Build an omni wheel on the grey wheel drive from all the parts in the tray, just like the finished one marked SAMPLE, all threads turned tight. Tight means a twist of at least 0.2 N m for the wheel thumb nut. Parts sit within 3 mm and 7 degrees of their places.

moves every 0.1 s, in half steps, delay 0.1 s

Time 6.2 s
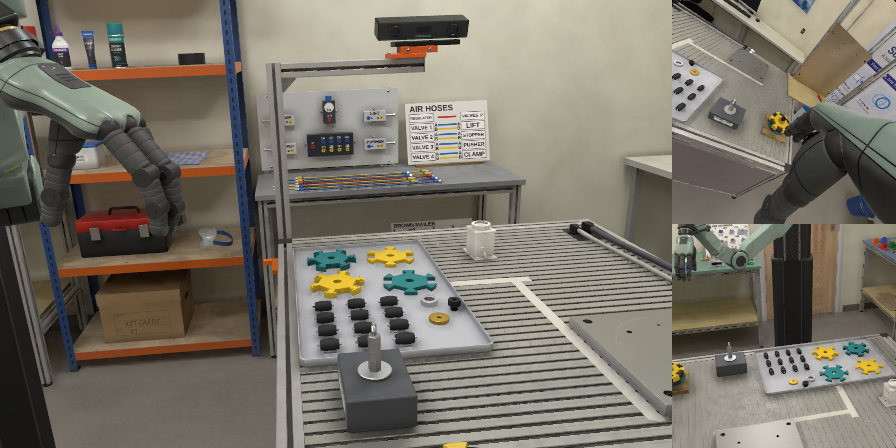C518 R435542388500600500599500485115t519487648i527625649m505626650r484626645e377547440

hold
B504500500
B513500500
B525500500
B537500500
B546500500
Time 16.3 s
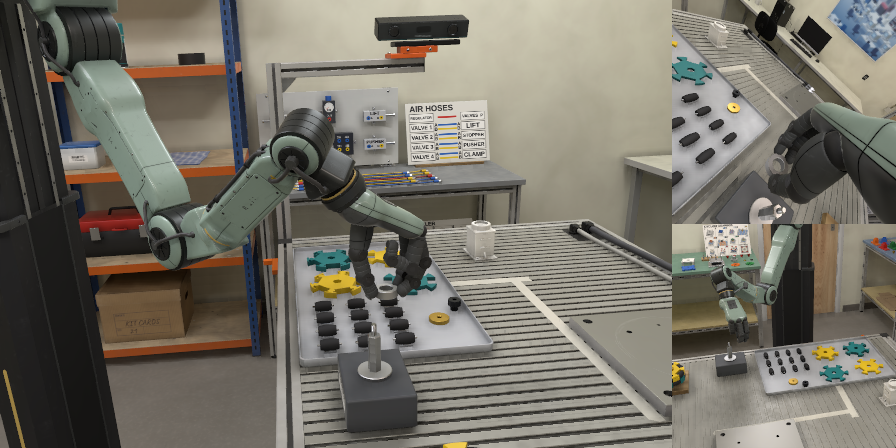C518 R513588439501600501595499531028t519530649i531578650m508575649r486551567e429577472

R478520446
R491522475
R497512494
hold
hold
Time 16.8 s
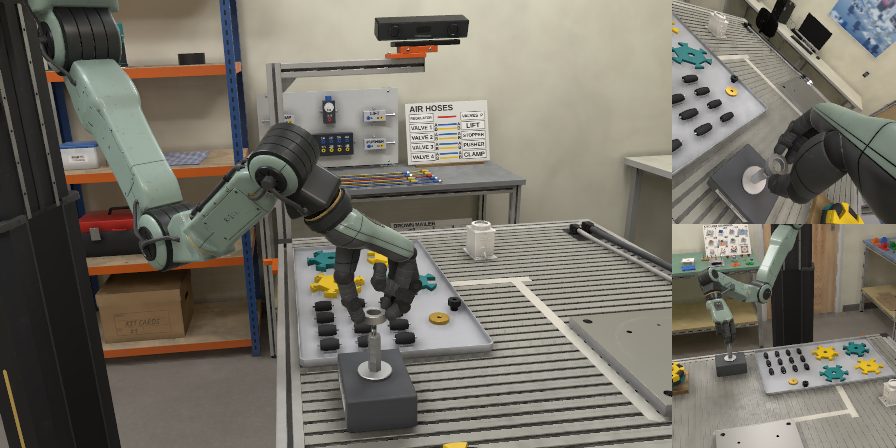C518 R507591426500600500595500532028t519530649i531578650m508575649r486551567e427574465

hold
R500514498
R500528498t503514497i498492498m500496499r500501500
R500534500502500500500
R500534500
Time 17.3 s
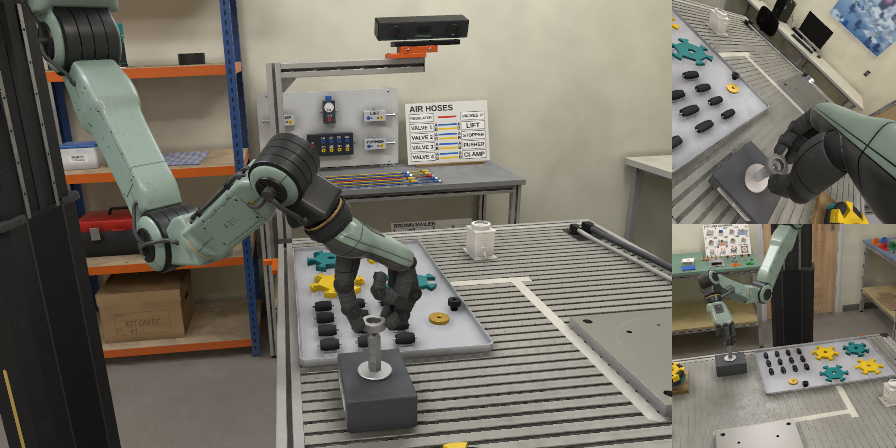C518 R507595426500600500595500532028t520530649i531578650m508575650r486551567e426575466

R498534500
R500532500
R500532500
R500534500
R500532500
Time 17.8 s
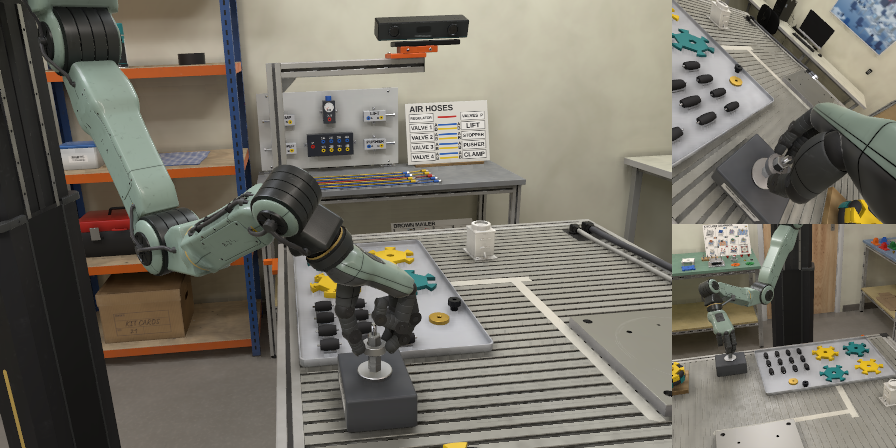C518 R507604426500600501595500532028t521530649i531579650m508575650r486552567e424577468

R500528500
R498522502
R500516500
R500510500
R500506500t500513498
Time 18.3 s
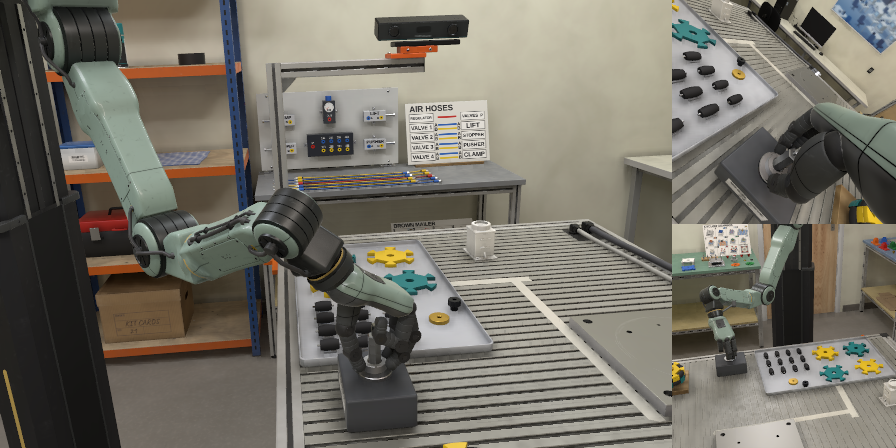C518 R507611426500600501595500532028t521530649i531579650m508575650r486552567e423579469

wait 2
R500502500
hold
Rt501510498i499493498m500497499
Rt500503500i500498500m500499500
R500500500t500499500i500501500m500501500
hold
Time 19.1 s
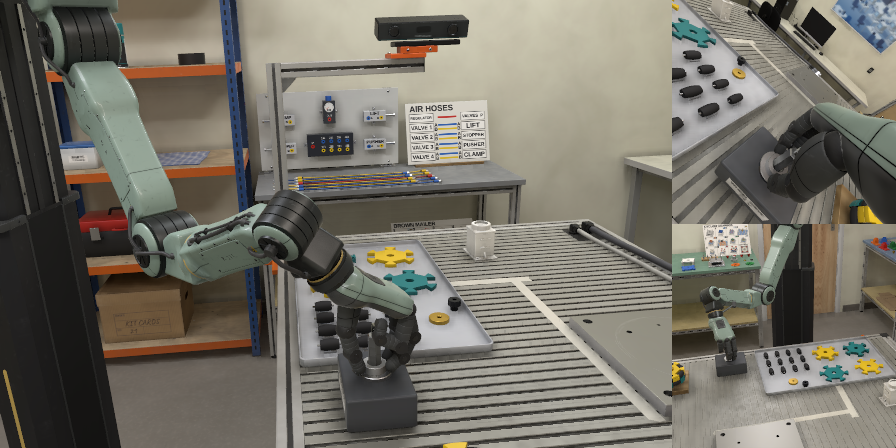C518 R507612426500600501595500532028t520530649i531579650m508575650r486552567e422579469

R500500500t500499500i500501500m500501500
Ri500501500m500501500
R500498500t500497500i500503500m500503500
R500494500t500495500i500507500m500509500r500499503
R500490500t500497499i500505499r500499506
R500476500t500500499r500499506
R500460500r500499507
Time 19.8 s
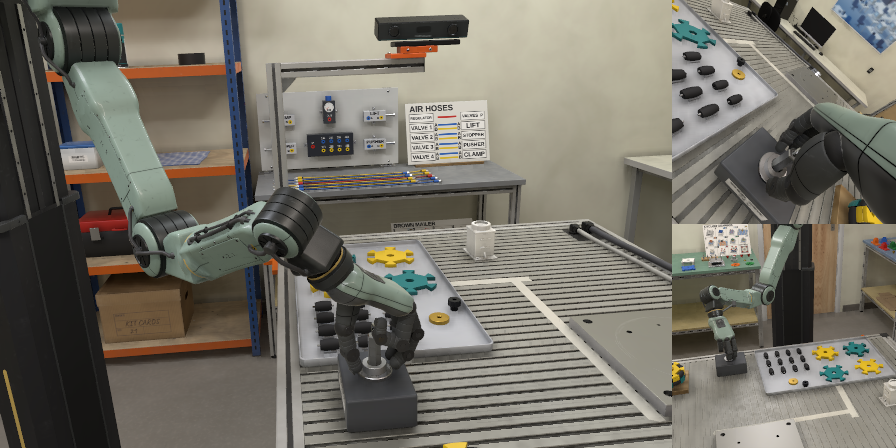C518 R507611426500600501595500532042t520524649i531586650m508584650r486551570e423579469

R500440500t499502500r501499506
R500430502r501498505
R500434500
R500448500
R500472500r500500501
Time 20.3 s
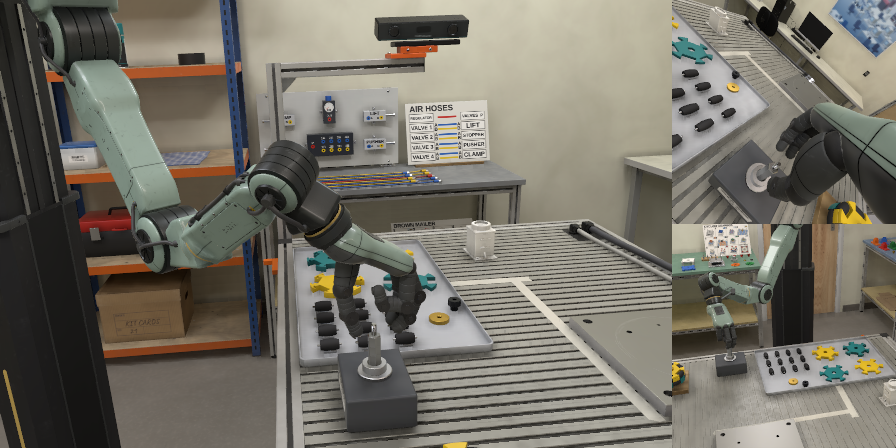C518 R507595426500600501595500532041t519526649i531586650m508586650r487548579e426575466

hold
hold
hold
Rt500496501i499505502m499495497
Rt500484502i496518503m498480484
Rt500472501i493526502m499469463
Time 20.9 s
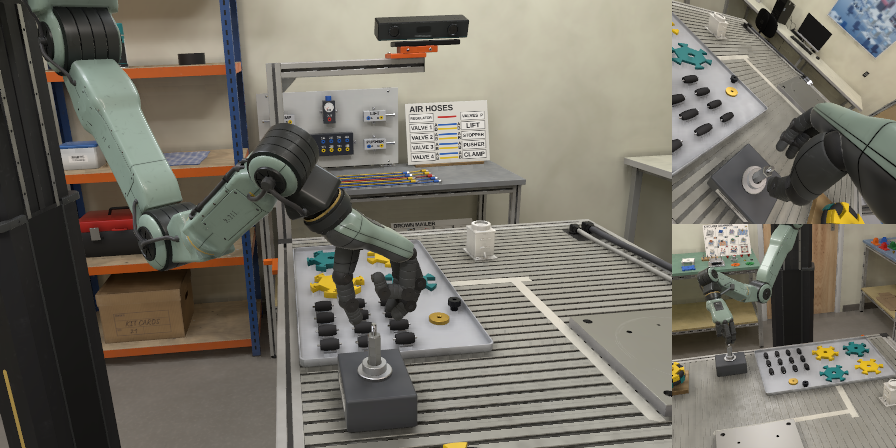C518 R507591426500600501595500532041t519526649i531587650m508585649r487548580e427574465

Rt501470499i492527498m500473453
Rt501475497i493521496m501488463
Rt500487497i495512496m501498478
Rm501500490
Rm500500495
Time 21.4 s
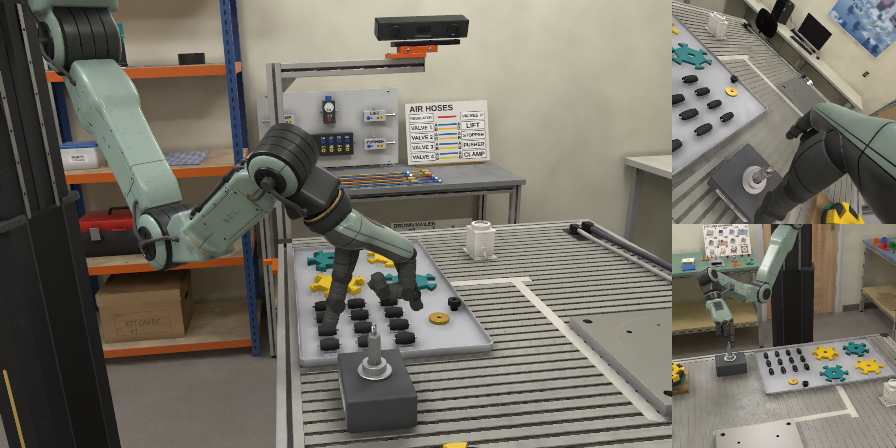C518 R507591426500600501595500532078t520490648i521622650m507552597r487548580e427574465

hold
Rm500500499
R498496502t500505501i500492502
R497486514500502500500t500509501i500489502
R497476532500504500500t500511501
R493482565502506500500t500511500i500494500
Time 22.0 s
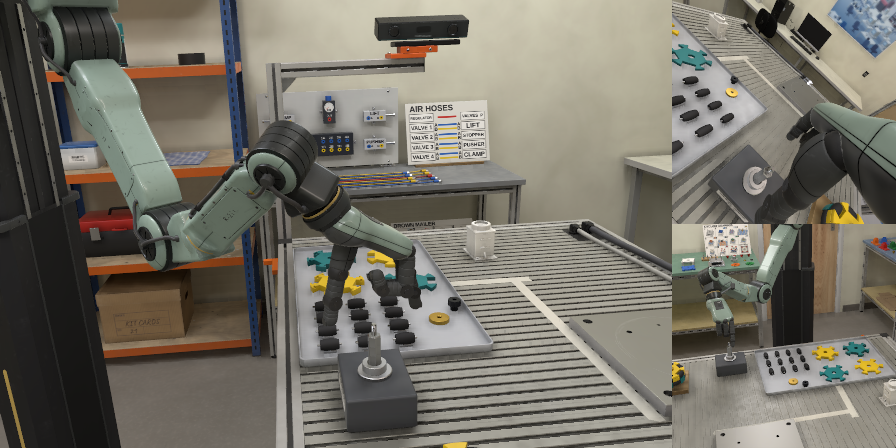C518 R507590427500600501595500531074t519492649i519618650m508552590r487548580e427575465

R490496598504508502500t500504500i500496500
R488508616504512502500t500504500i500496500
R487512622506514501500t500504500i500496500m500500499r500500499
R485514622506516503500t500501500i500499500m500500499r499500500
R487516622508518503500t500502500i500497500r499500500
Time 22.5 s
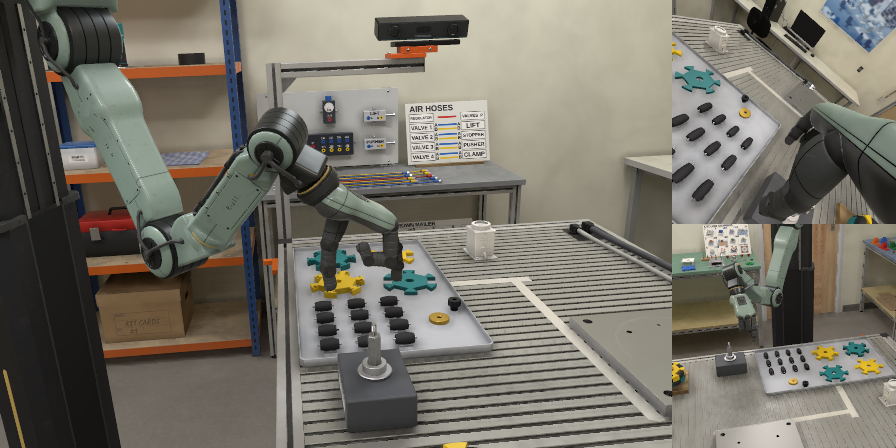C518 R504589453500600504598499521059t519503649i520609650m508552590r487548580e421584481

R487516622508518501500t500499500i500501500m500500501r500500501
R487516620508518501500
R485516622508520501500i500501500
R485516622510520499500
R486516618510518499500
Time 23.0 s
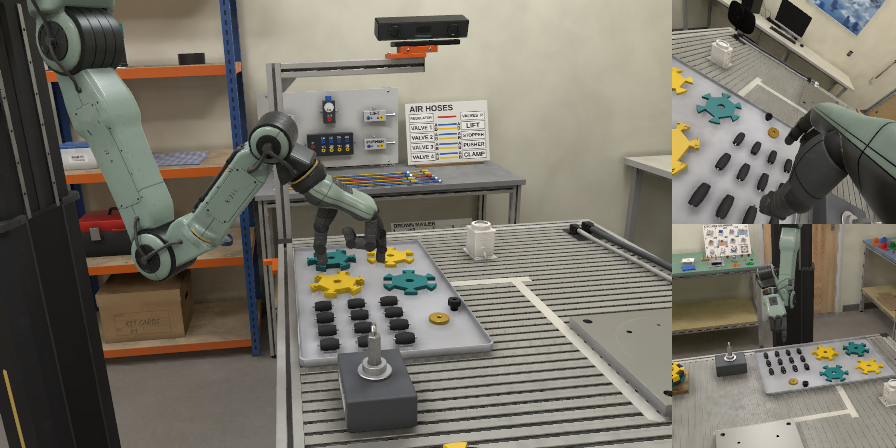C518 R500593487500599510600500503058t520503649i520609650m508552590r487548580e410593500

R486516614508520499500
R486514610508520499500
R487514608508518499500
R487514606508516499500
R487516606508516499500
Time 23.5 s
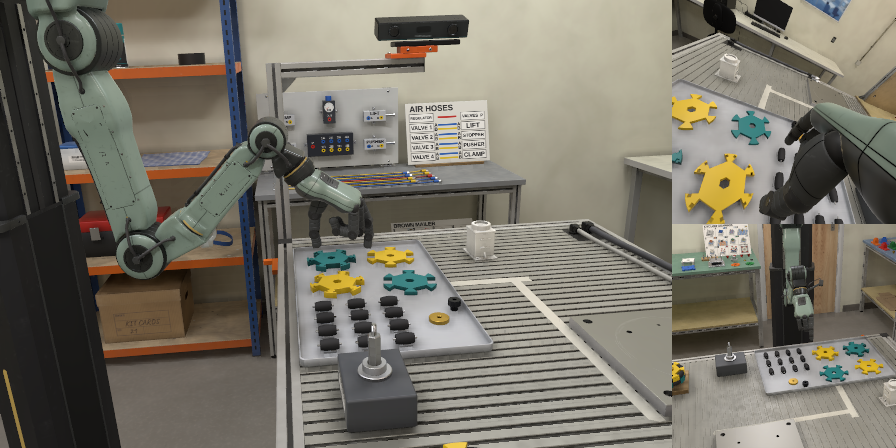C518 R496597516503599516599500485058t520503649i520609650m508552590r487548580e397596511

R487514606508516499500
R487516604508514499500
R487520604508514497500
R487528606508514497500
R487538606506514499500
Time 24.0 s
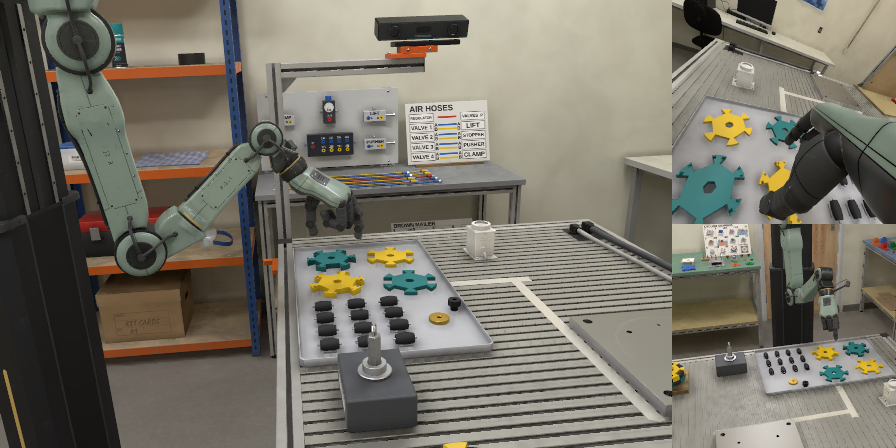C518 R493602549508597522595500468058t520503649i520609650m508552590r487548580e393597516

R490556592506512499500
R491574569506508499500
R494570535504506500500
R497554508
R500530498
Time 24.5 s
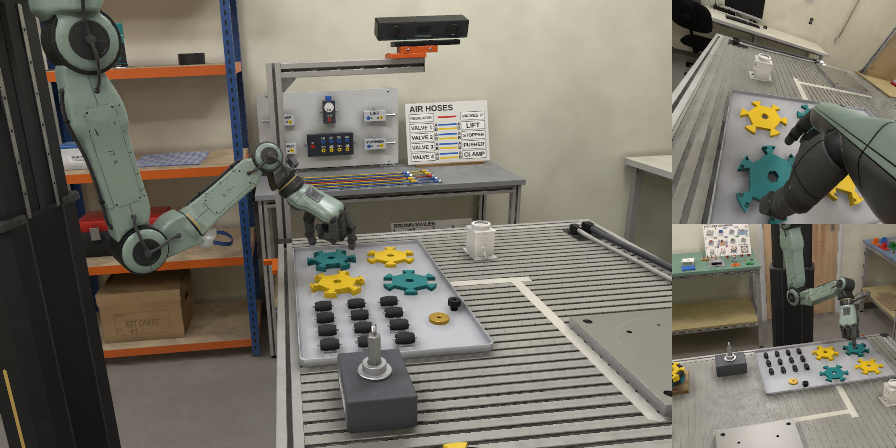C518 R490616571511596524591500459058t520503649i520609650m508552590r487548580e390597518

hold
hold
hold
R498512500
R498524500
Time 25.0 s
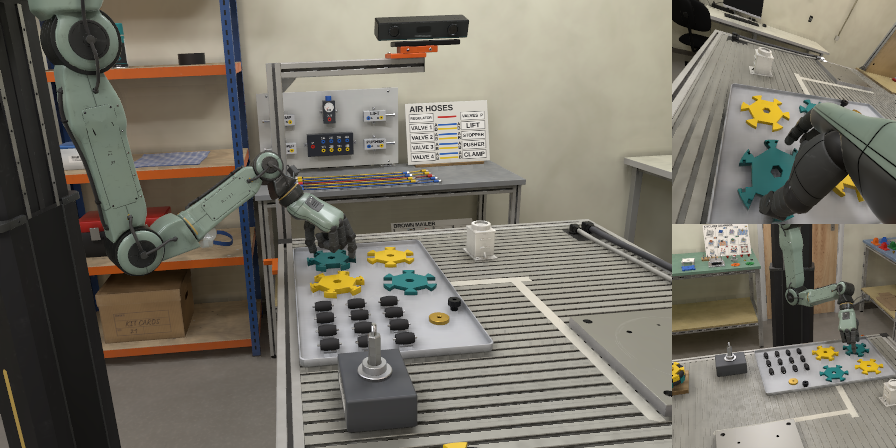C518 R490622571511596525591500458058t520503649i520609650m508552590r487548580e389597517

R498524500
R500516500
R500510500
R500508500
hold
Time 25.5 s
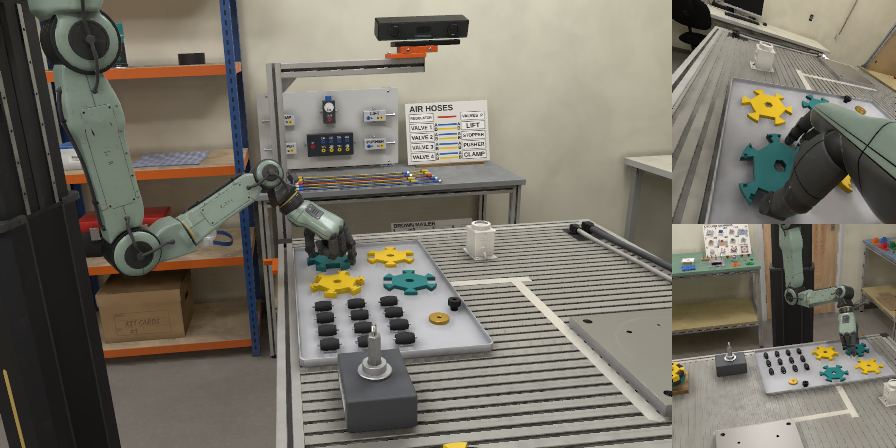C518 R490626571511596525591500458059t520503649i520609650m508552590r487548580e388597516

hold
Rt500503500i500497500
Rt500505500i500495500
hold
Rt500506500i500494500
Ri500494500
Rt500506500
Ri500494500
Rt499506500i499494500
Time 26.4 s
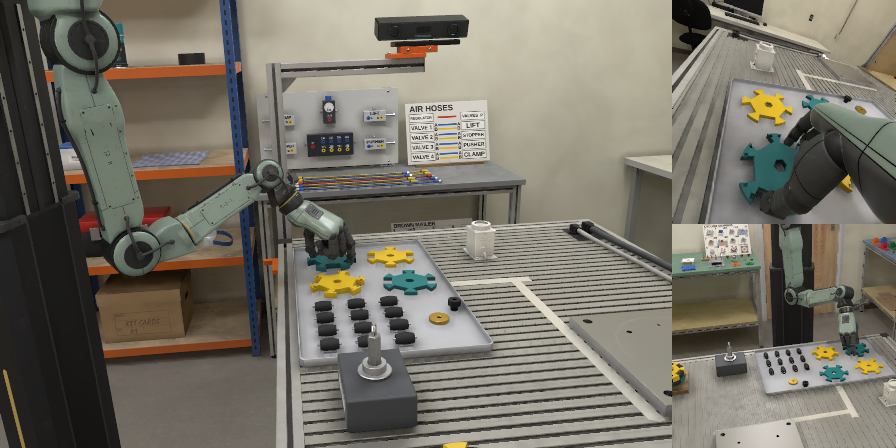C518 R490626571511596525591500458054t520505648i520604650m508552590r487548580e388597516

Rt499506500i500494500
Rt499504500i500497500m500500499r500500499
Rt500508500i501492500m500500497r500500497
Rt500513500i501488500m500499496r500500496
R498504500t500514500i501487500m500500496
R498500500t500514500i501487500m500500496r500500496
R500486500m500500496
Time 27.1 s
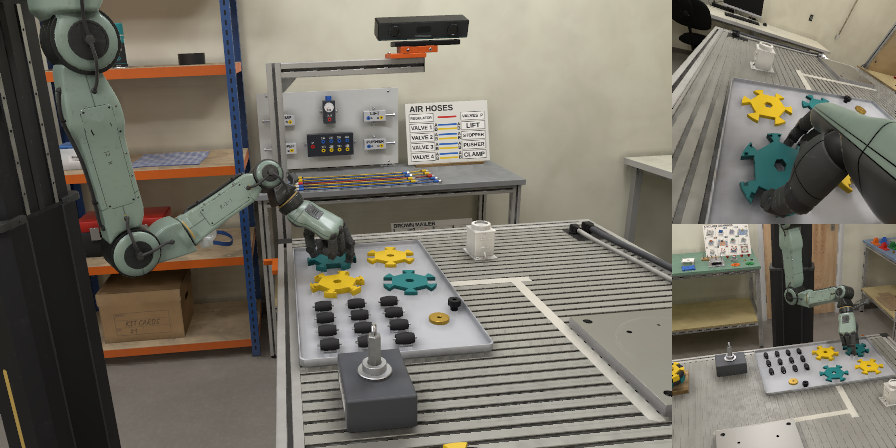C518 R490626571511596525591500458050t520508648i520601650m508552587r487548577e388597516

R500464500m500500496r500500497
R501438490500500498500m500500496r500501497
R503414472
R506410445m500500496r500501497
R511424412
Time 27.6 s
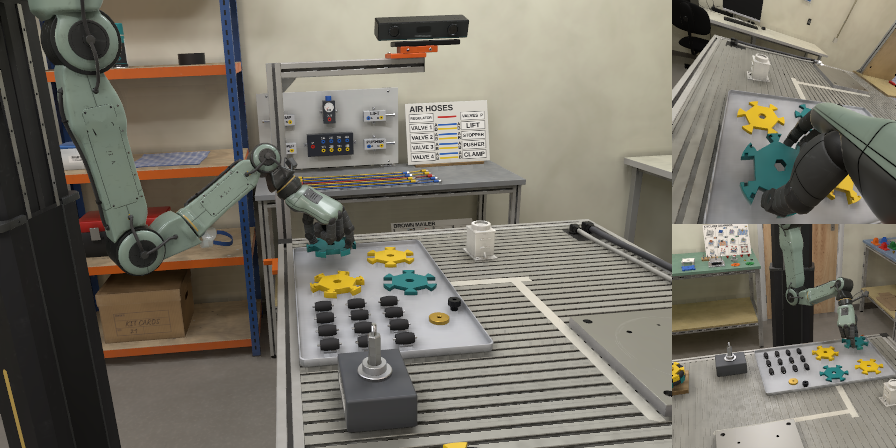C518 R490614568512596525591499458049t520508649i520601650m508552580r487549572e390597517

R513446392m500501497r500501497
R514464386
R514476386
R512482388m500501499r500501499
R510486390
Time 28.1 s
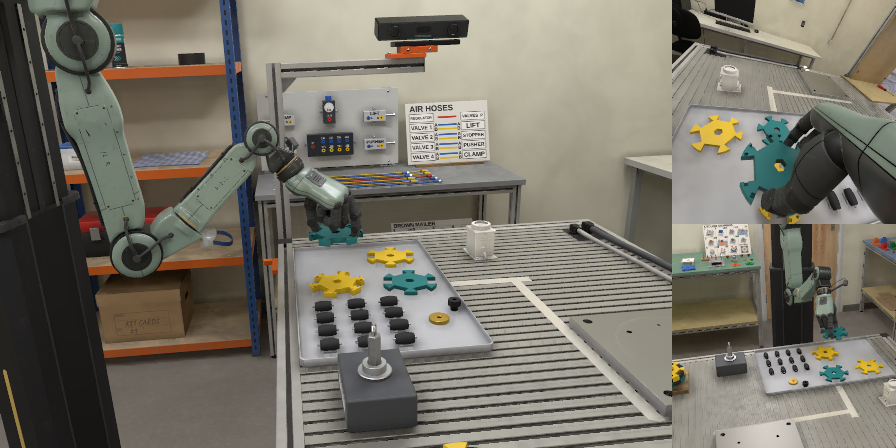C518 R493600540512596526591500459050t520508649i520601650m508553576r487551568e391597514

R512486390
R512486390
R512486388
R514484386498500500500
R514484382
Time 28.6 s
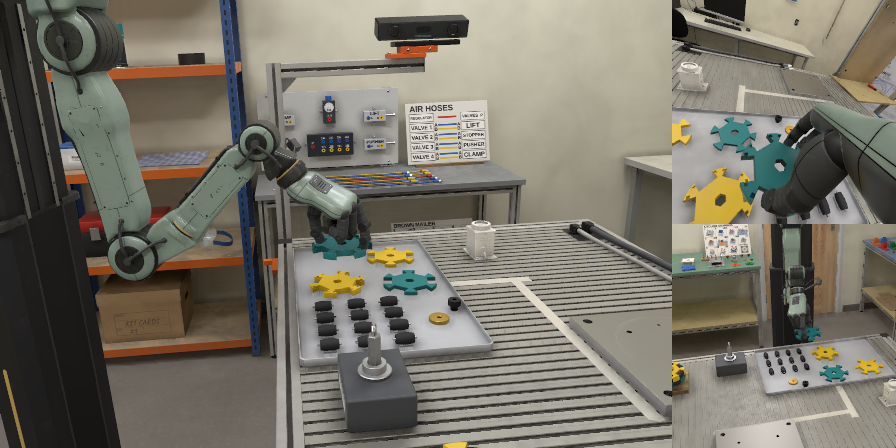C518 R496596512512596526591500459050t520508649i520601650m508554575r487551567e395597510

R515484378
R515484376
R515484374
R515482374
R515482374
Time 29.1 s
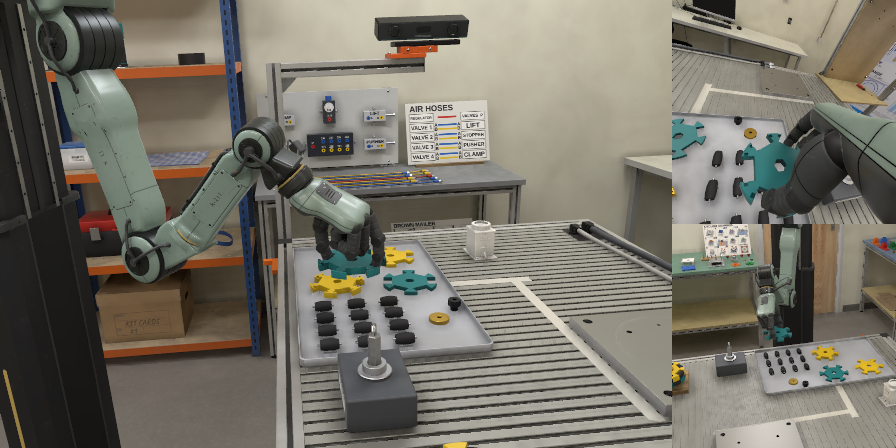C518 R501591475511596526591500459050t520508649i520601650m508554575r487551567e407593498

R513484374
R513486374498500500500
R513490378
R514496384
R510506408
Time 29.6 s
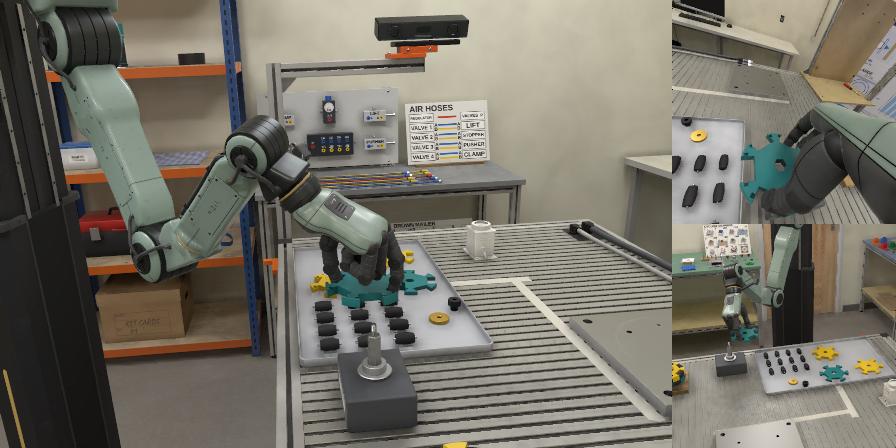C518 R505588440511596526592501460050t520508649i520601650m508554575r487551567e418585479

R506522445
R504524477
R502512496
Rt502514500i500487499
hold
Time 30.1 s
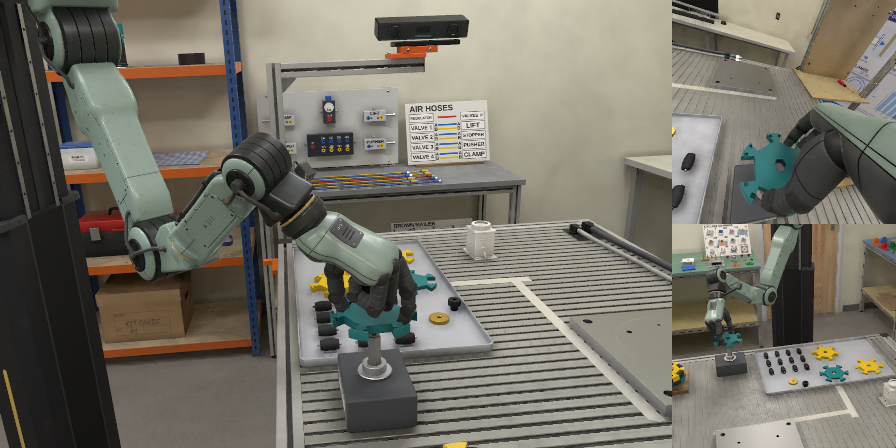C518 R506591425511596526591500459050t520508649i520601650m508554575r487551567e419582472

hold
hold
hold
hold
R500498502
hold
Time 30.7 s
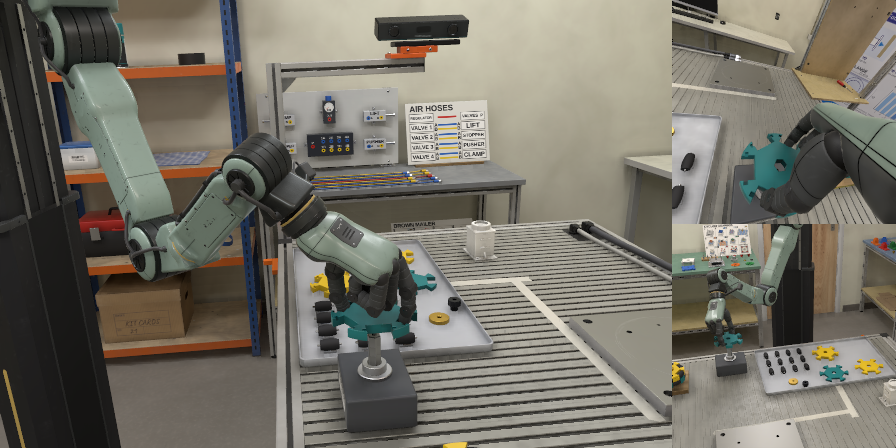C518 R507592426511596525591500459050t521508649i519601650m508554575r487551567e419582472

Rt500513500i502487500
hold
R500502500
R500516500502496500500
R500532502502494500500
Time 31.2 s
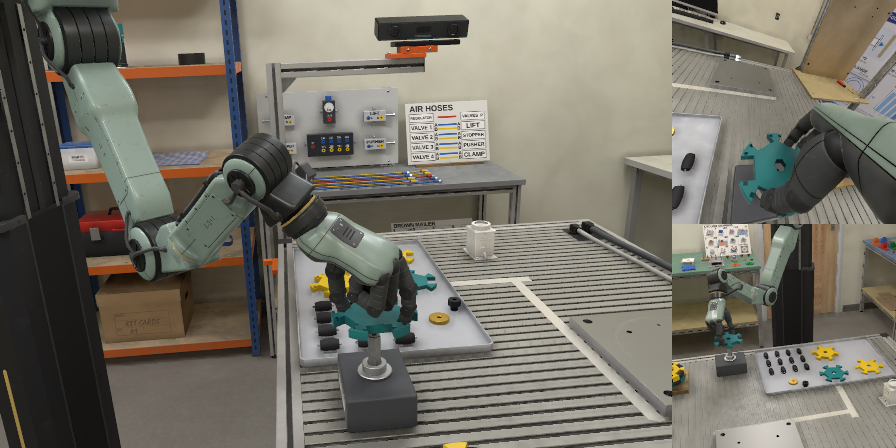C518 R507592426511596525591500460050t521508649i519601650m508554575r487551567e419582472

R500538502502496500500
R500534500
R498532500
R500532502
R500532502
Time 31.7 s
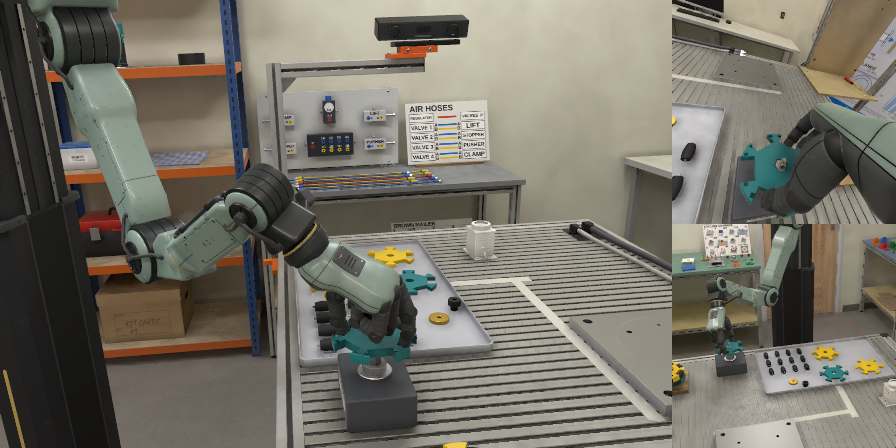C518 R506602426510596527593501462050t520508649i519601650m508554575r487551567e417584474

R500528502
R500522502
R500516502
R500510502
R500506502
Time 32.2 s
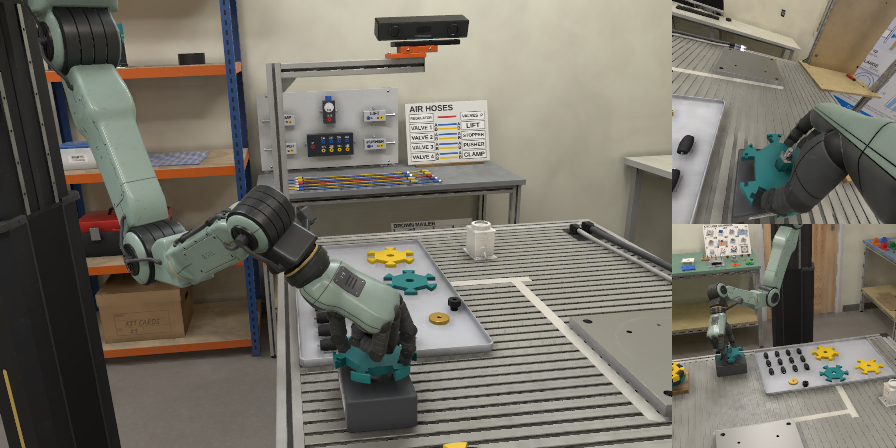C518 R507608426510596527593500462050t520508649i519601650m508554575r487551567e415585476

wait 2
Rt500510500i501490500
Rt500503500i500497500
Rt500499500i500501500
hold
R500498500t500499500
Ri500501500
R500496500t500497500i500503500
R500490500t501495500i501506500m500499504r500499503
